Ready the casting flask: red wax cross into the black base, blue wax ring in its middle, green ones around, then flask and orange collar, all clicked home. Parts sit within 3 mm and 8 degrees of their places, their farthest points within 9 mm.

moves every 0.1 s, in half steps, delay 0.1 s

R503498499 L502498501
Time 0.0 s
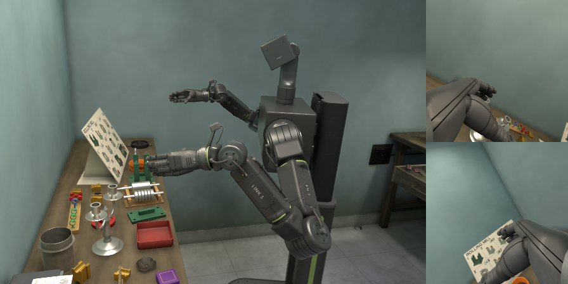C520 R465585636434525430426489566081t513490603i518589604m503590605r489590602l476588586e566622680 L470591475442531575579499562081t513510603i518411604m503411605r489410602l476412586e567631443

R503494499 L502494501
R502484501e500484500 L503484499e500484500
R502468501e501470498 L503468499e502470501
R502450501e500454500 L503452499e500454500
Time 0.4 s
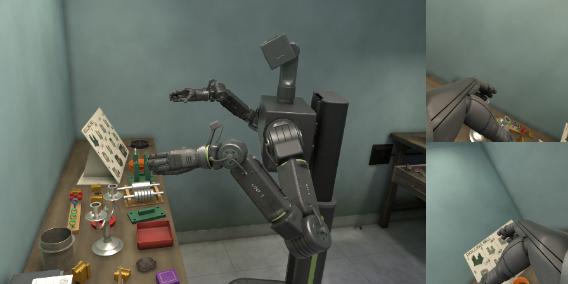C520 R465584636434525430426489566081t513490603i518589604m503590605r489590602l476588586e566621680 L470589474442531575579499562081t513510603i518411604m503411605r489410602l476412586e567630443

R504438500e497442503 L504438502e495444496
R504436500e496440505 L504438502e495442496
R503442499e499444502 L502442501e497446497
R502448501e500450500 L503448499e500450500
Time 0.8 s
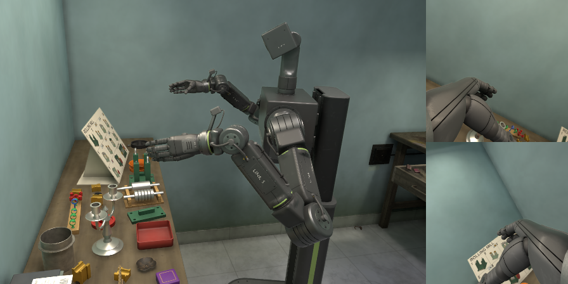C520 R465573636434525430426489566081t513490603i518589604m503590605r489590602l476588586e565612680 L470579475442531575579499562081t513510603i518411604m503411605r489410602l476412586e566621443

R502450501e500450500 L503448499e500450500
R502450501e500452500 L503450499e502452501
R503450499e501452498 L502450501e502452501
R503450499e501450498 L502450501e502450501
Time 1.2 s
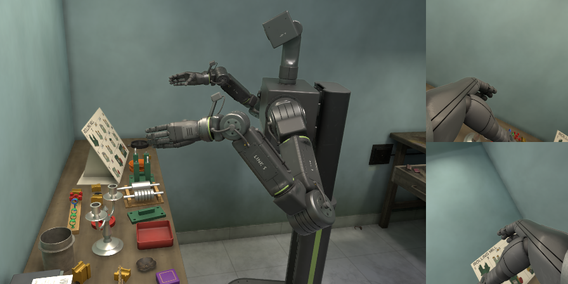C520 R465565636434525430426489566081t513490603i518589604m503590605r489590602l476588586e565602680 L470570474442531575579499562081t513510603i518411604m503411605r489410602l476412586e566612442

R503452499e503452499 L502450501e501450503
R504460502e506458496 L503458499e507456505
R504474502e506472496 L504474500e506470507
hold
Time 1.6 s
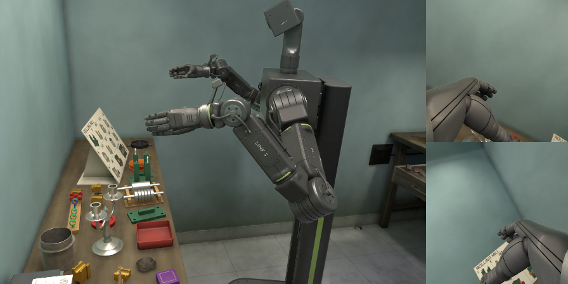C520 R465557636434525430426489566081t513490603i518589604m503590605r489590602l476588586e566594680 L470562474442531575579499562081t513510603i518411604m503411605r489410602l476412586e566603443

R503494499
hold
hold
hold
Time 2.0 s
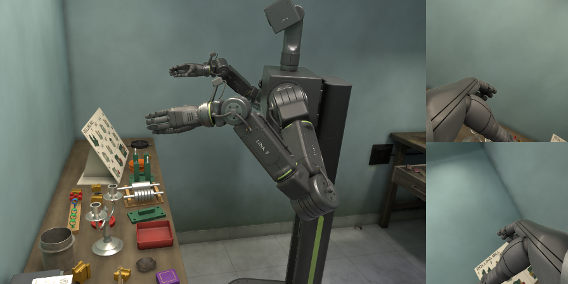C520 R465556636434525430426489566081t513490603i518589604m503590605r489590602l476588586e566592680 L470562475442531575579499562081t513510603i518411604m503411605r489410602l476412586e567602444

hold
B504501505
B515502518
B529505535
L488504497 B540508549
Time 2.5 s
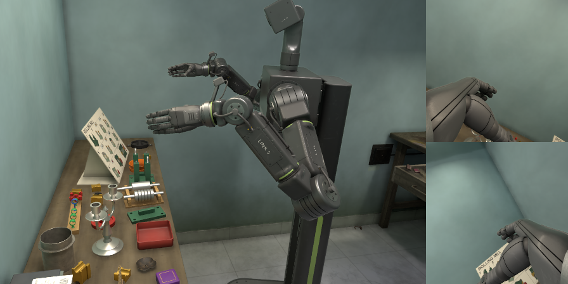C520 R462555634435525428424489564081t513490603i518589604m503590605r489590602l476588586e561592679 L471561472440531574577500563081t513510603i518411604m503411605r489410602l476412586e567602443

B547509557
B550510560
B547509557
B538508548
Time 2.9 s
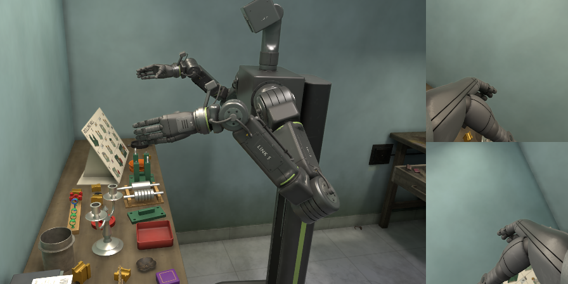C520 R430556610448525419415489551081t513490603i518589604m503590605r489590602l476588586e522592671 L465562452429531563566499575081t513510603i518411604m503411605r489410602l476412586e566601439

B526505533
B513502516
hold
hold
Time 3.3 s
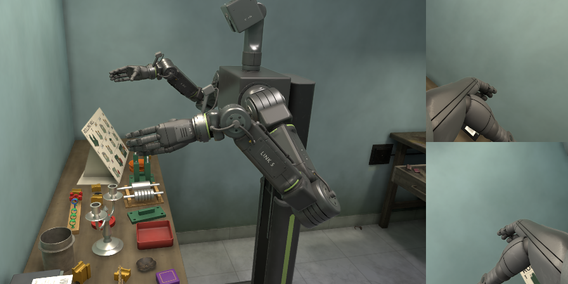C520 R413556591456525414410489542081t513490603i518589604m503590605r489590602l476588586e498592663 L464562438423531555558499581081t513510603i518411604m503411605r489410602l476412586e567602437

hold
hold
hold
hold
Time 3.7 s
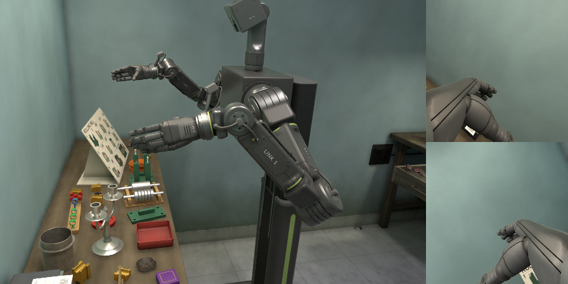C520 R414556593456525414410489542081t513490603i518589604m503590605r489590602l476588586e499592663 L465561439423531555558499581081t513510603i518411604m503411605r489410602l476412586e567601437

hold
R506498502
hold
hold
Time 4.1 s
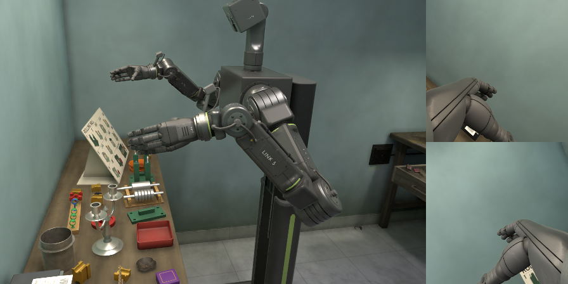C520 R414556593456525414410489542081t513490603i518589604m503590605r489590602l476588586e499592663 L465561439423531556558499581081t513510603i518411604m503411605r489410602l476412586e567602437

hold
hold
Rm500497500
Ri498500500m500480498r500487501l500496502
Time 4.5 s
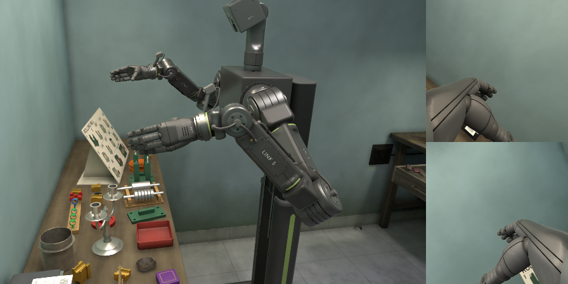C520 R414556593456525414410489542081t513490603i518589604m503590605r489590602l476588586e498592663 L465562439423531556558499581081t513510603i518411604m503411605r489410602l476412586e567601437

Ri496500500m501457483r500463494l502476506
Ri496500500m502454463r502448471l505451493
Ri497500500m501472463r502460456l506451469
Rm501490478r502484464l504473462
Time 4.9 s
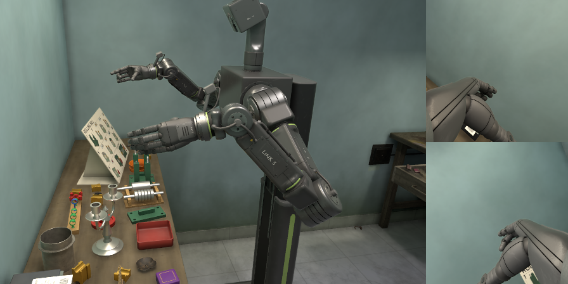C520 R414556593456525414410489542065t513490603i514589604m504547588r489551594l478560591e498592663 L465561439423531555558499581081t513510603i518411604m503411605r489410602l476412586e567601437

Rr501497484l501494472
Rm500499496l500500491
Rr500500498l501500498
R503500499496498498500r500500496l500501498
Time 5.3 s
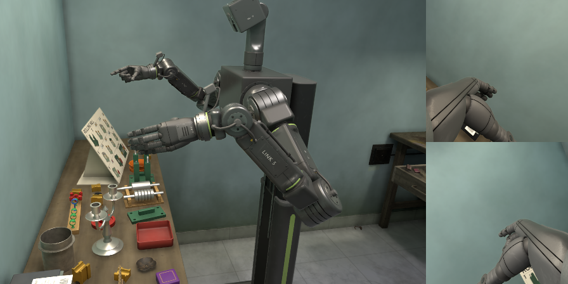C520 R414556593456525414410489542061t513489603i513589604m505537564r492533559l482532552e498592663 L465561439423531555558499581081t513510603i518411604m503411605r489410602l476412586e567601437

R501502492484494491500r500500498l500500498
R500506478463488480500r500500498
R498510464438480467500l500500499e489522485
R493510454413472453500e486528477
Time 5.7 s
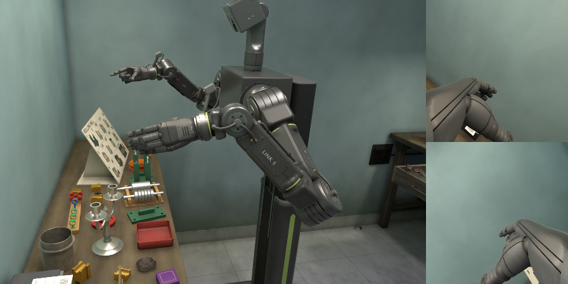C520 R414556591460519410408497540061t513489603i513589604m505537563r492533556l482532551e498593662 L465561439423531555558499581081t513510603i518411604m503411605r489410602l476412586e567601437

R488506447390464437500e480536470
R481502447368460421500e473542461
R470500448350456402500e468548452
R453502452335452385500e461548443
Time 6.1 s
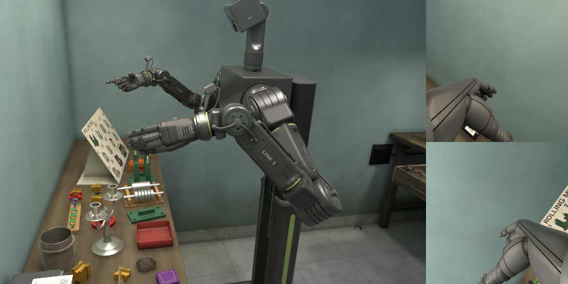C520 R412556582477471407411546507061t513489603i513589604m505537563r492534555l482533550e494599657 L465561439423531555558499581081t513510603i518411604m503411605r489410602l476412586e567601437

R432514454325450370500e454546433
R412538450321448353500e448544426
R399570440322448341500e445538418
R396606417327448332500e442530415
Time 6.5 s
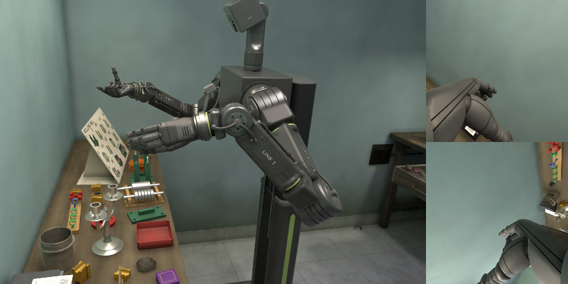C520 R400556575452421462468556424061t513489603i513589604m505537563r492534555l482533550e487608646 L465561439423531555558499581081t513510603i518411604m503411605r489410602l476412586e567601437

R405640391336452327500e441520412
R427666363349458326500e439512414
R457680343367466327500e440502414
R492682334387476331500e443494420
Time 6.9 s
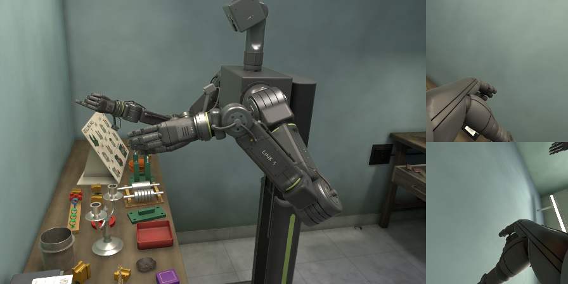C520 R381580559401486495510462408061t513489603i513589604m505537563r492534555l482533550e477613630 L465562439423531555558499581081t513510603i518411604m503411605r489410602l476412586e567601437

R522672338409484340500e449486425
R547656353428492355500e453484431
R562634374448500372500e461480438
R567610398463504391500e466480447
